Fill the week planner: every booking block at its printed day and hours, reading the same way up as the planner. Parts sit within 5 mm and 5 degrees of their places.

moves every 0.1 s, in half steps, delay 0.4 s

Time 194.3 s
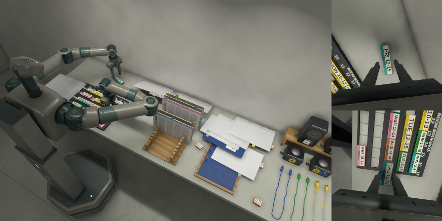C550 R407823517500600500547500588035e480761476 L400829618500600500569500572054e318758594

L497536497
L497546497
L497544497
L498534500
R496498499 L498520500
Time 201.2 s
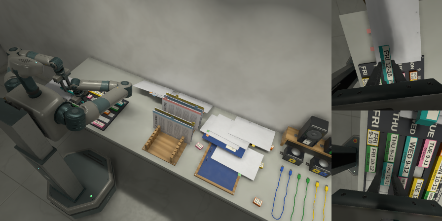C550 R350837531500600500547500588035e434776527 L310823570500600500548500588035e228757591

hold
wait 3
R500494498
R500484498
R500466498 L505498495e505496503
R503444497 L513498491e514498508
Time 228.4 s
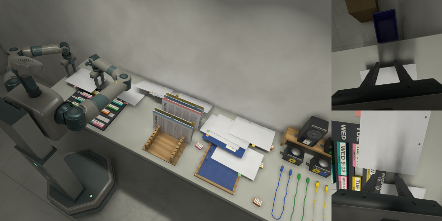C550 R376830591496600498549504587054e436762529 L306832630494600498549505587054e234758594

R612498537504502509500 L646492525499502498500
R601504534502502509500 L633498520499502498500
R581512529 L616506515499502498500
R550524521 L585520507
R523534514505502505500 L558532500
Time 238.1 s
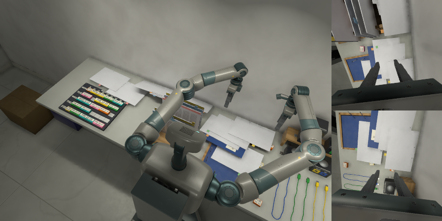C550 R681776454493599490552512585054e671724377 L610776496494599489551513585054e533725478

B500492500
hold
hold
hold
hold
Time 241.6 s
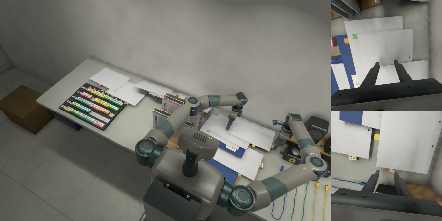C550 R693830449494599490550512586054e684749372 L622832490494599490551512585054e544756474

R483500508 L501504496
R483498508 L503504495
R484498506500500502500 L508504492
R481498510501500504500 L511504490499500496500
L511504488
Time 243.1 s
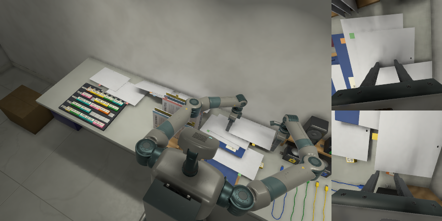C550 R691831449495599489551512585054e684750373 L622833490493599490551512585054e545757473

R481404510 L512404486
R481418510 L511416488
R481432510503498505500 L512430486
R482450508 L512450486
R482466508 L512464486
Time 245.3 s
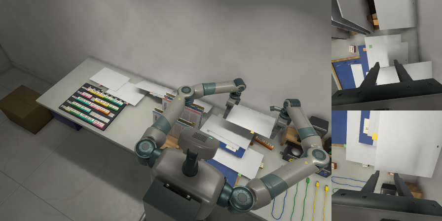C550 R677803457493599489551513585054e681737378 L608804497491599491550512586054e530741483

R465602516 L497598497
R477604511 L509602490
R480596507e493556511 L511596488
R480578507e493546511 L512578486
R480560507e491534510 L512560486
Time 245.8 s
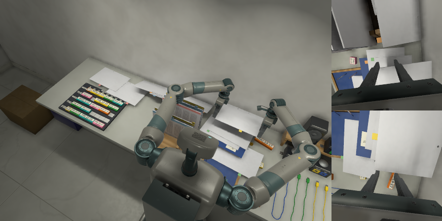C550 R665814462492599489550514585054e678741384 L596813503490599491550513586054e520745488

R482540508 L511540488
R483524510 L511524488
R484514506 L509514488
R486504505 L506504491
R493496502 L503498497
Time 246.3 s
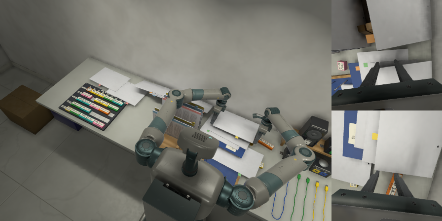C550 R664833463491599489550514585054e677752386 L595832503489599491550513586054e520756488

R498494500 L496494499
R501496496 L494494500
R503494495 L491494502
R503488495 L491490502
R500478498 L494480500
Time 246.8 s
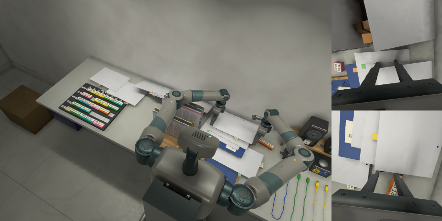C550 R664835462491599490550514586054e677753385 L595835503490599491550513586054e519757488

R498458500 L496460499
R498438500502500499500 L498442500502500499500
R502426500509500488500 L501428502511500490500
R503424503518500478500 L503428505521500483500
R503436503516500479500 L501440504519500484500
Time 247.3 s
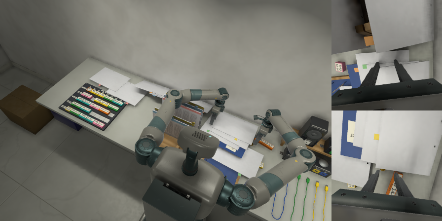C550 R665832462489599491549513586054e678752384 L594832503492599490550513586054e517756489

R500454502e504470491 L498458501e482484508
R500476502 L498478500e498496501
hold
R500496500500502500500 L500496500
R499496498
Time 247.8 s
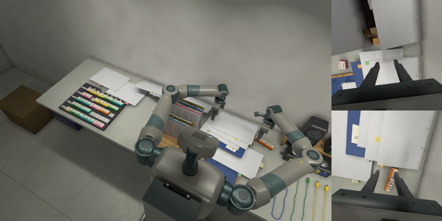C550 R666819463500600500550500587054e681744379 L595818504500600500550500586054e510748491

hold
hold
R505500497500502500500 L494494492
R513504497500504500500 L488488482500502500500
R530508495500510500500 L478474465500506500500
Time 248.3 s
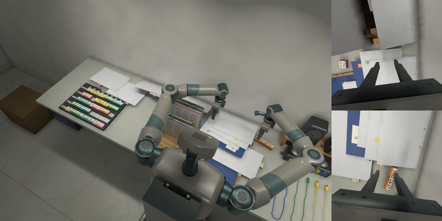C550 R666818463500600500551500586054e681743379 L595818504500600500550500586054e510748492

R545512493500514500500 L468464446500508500500
R560520491500520500500 L455458425500510500500
R568530491500522498500 L446458406500512500500
R558538492500520498500e500516498 L439466393500514500500
R540540496500514498500 L434476386500516500500
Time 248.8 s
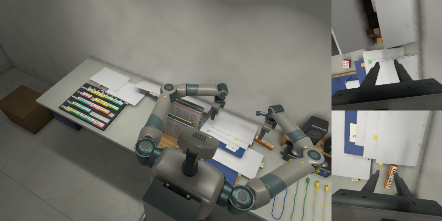C550 R671819462500600500555500584054e681744378 L592814500500600500552500585054e507746492

R519534497 L431488381498516501500
R506526500 L431498381498516501500
R500514500 L433512384498516501500
L436530388498516501500
L446556406498512501500
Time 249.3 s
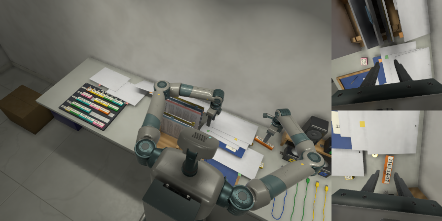C550 R682826461500600500565500576054e682747377 L582808480501600502560498580054e499743494

L457578425498510501500
L471584451
L481576468498504500500
L489558485e497538497
L494540492e499524498
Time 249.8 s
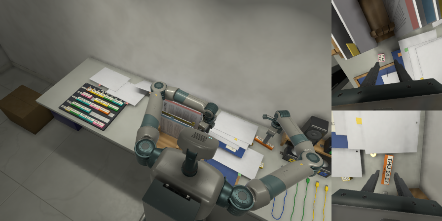C550 R682829461500600500565500576054e682749377 L569816456500600501569499573054e494749495

L497522497
hold
R499498498
hold
hold
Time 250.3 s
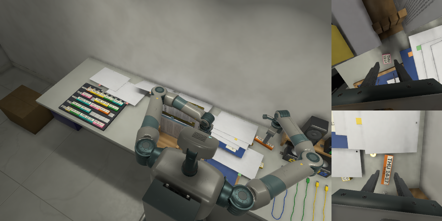C550 R682829461501600500565500576054e682748377 L567828452500600500570500571054e494756495

hold
hold
L500498500
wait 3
R498506500 L498508500
R498518501 L498520500
R496534501 L498538501
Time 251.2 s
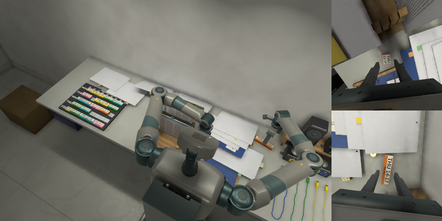C550 R682829461501600500565500576054e682749377 L567829452500600500570500572054e494757494

R496546501 L498548501
R496546499500498500500 L498546500
R498534500 L498536500
R498520500 L498522500
hold
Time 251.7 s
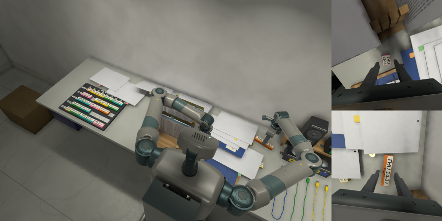C550 R682833462501600500565500576054e681750377 L567833452500600500570500572054e493759494

hold
hold
R499496498500500500460 L499498498500500500460
R499496498500500500460 L499498498500500500460
R499496498500500500460 L499498498500500500460
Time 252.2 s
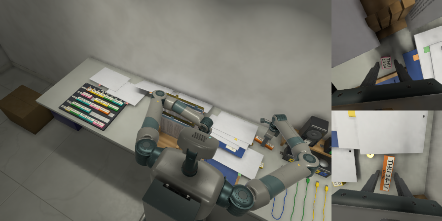C550 R682839462500600500564500577054e681754378 L567839453500600500570500572054e493764494

R498498500500500500490 L498498500500500500490
R498498500500500500490 L498498500500500500490
R496498499500500500490 L498498500500500500490
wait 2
R499492498 L498492500
R499482498 L498484500
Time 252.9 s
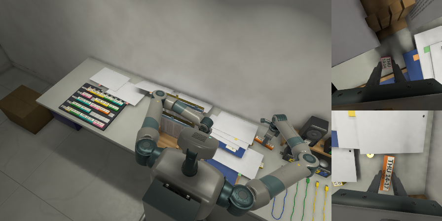C550 R682839462500600499564500577035e681754378 L567839452500600500570500572035e493764494

R498460500 L498464500
R496436499 L498442500
R480414499e502456500 L496414499
R454402494500498500500e504448499 L494390500e500428506
R423402493e501464502 L489374503e494416507
R397416490500496500500e497458505 L486366505500498500500e488410505
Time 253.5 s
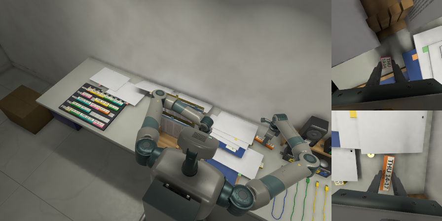C550 R682836462500600500564500577035e681752377 L567836453500600500570500572035e493761494

R379432489500494500500 L482366506
R373438488 L482364508500496500500
R369442487498494501500 L477364509
R369442487498494501500 L477364511500496502500
R369442489500492502500e478468538 L465372516500496502500
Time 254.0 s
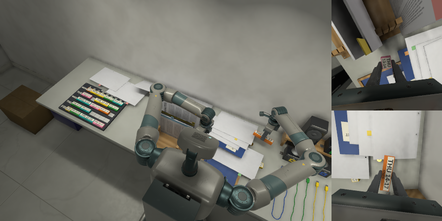C550 R669817461501600500563499578035e682742376 L566812453501600500569499572035e491743495

R369442489500494502500e472462544 L445386527500492500500
R369442489500494502500 L420412537500490500500
R369442489500494502500 L398442550500486500500e384478493
R369442489500494500500 L384470557500484502500e368498491
R371444487498494500500 L379486562500482500500e359512484
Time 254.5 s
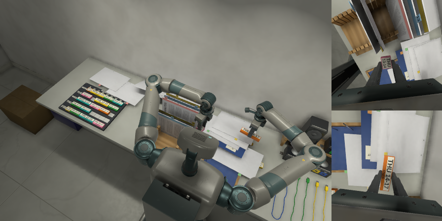C550 R642805458501600500559499581035e678735382 L561783456500600500567500574035e484727494

R371442487498494500500 L379496562500482502500e365522480
R371442487500494502500 L379498560501482502500e366526474
R371442487500492502500 L389500556501484502500e380524469
R373442486 L401498549502486500500
R373444486500494500500 L422498538502488500500
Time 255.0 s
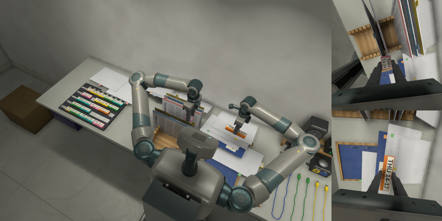C550 R617794456501600500556499583035e672728391 L541774466501600500560500580035e462725492

R373444486500494500500 L446498525
R381450488500494502500 L470498513
R396458488500494502500e428462546 L486498505500498502500
R418468489
R440480491
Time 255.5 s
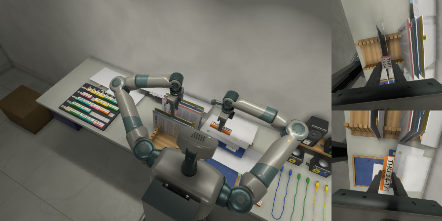C550 R589782453501600500552500585035e658718404 L518774478501600500550499586035e436729485

R463490492
R483494496
hold
R500498498500498500500
hold
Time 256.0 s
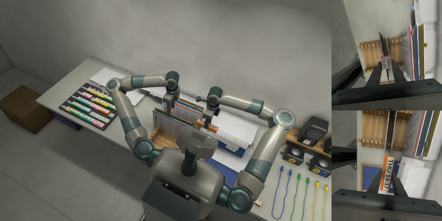C550 R567774451501600500549500587035e642710414 L514774480500600500549500587035e433730484

hold
hold
hold
R503498497 L503498497
R503498495 L503498495
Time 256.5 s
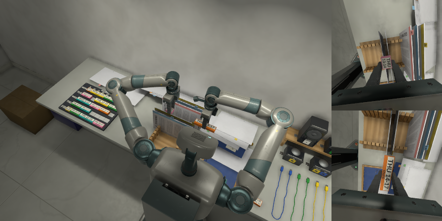C550 R566774451501600499549500587035e642710414 L514774480500600500549500587035e433730484

hold
hold
hold
hold
B499503500
B498509500
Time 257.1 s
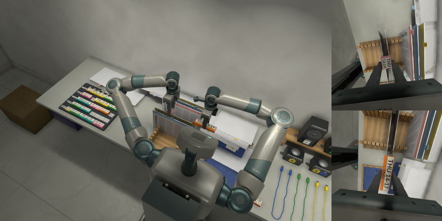C550 R566774451501600500548500587035e642710414 L514774479500600500549500587035e433730484

B496517500
R496498499 B495524500
B493530500
B492537500
B490543500
B489548500
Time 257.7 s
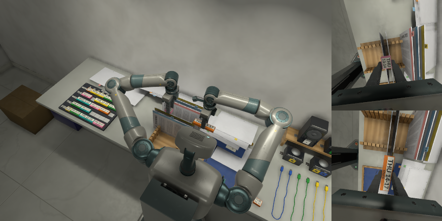C550 R563774452500600500549500587035e638710415 L511774480500600500549500587035e429730485

B488552501
B487557501
L500498498 B486561500
B486564500
B485566500
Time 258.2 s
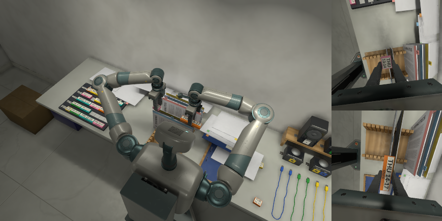C550 R539774459501600500548500587035e611710423 L487774487500600500549500587035e402730492

B485568501
B485569501
B484569500
B484569500
B485568500
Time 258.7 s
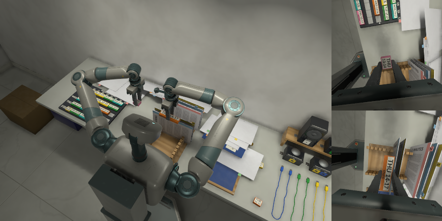C550 R508774468501600499548500588035e584710431 L456774496500600500548500587035e375730500

B486566501
B486563501
B486559500
B487555500
B488551500
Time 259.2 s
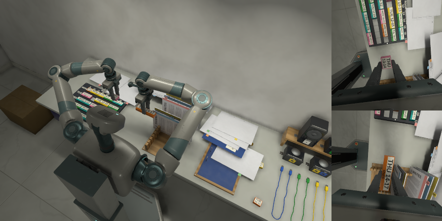C550 R467773479501600500548500588035e540710444 L415774508500600500548500588035e331730513

B490546500
B491541500
B492535501
B494528500
B496521500
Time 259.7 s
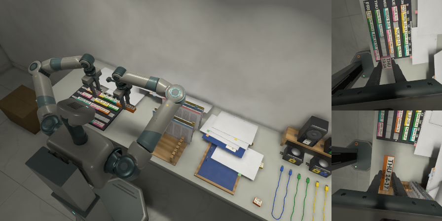C550 R437774488501600500548500588035e511710452 L384774516500600500548500588035e302730521

B497514500
B498507500
hold
hold
hold
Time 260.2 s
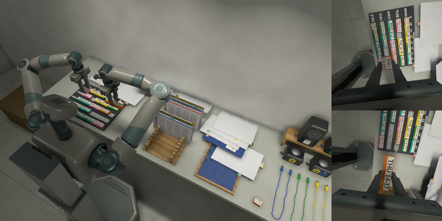C550 R421774493501600499548500588035e497710456 L368774521500600500548500588035e288730526

hold
L499500498
L499508498
L501522496
L501546496
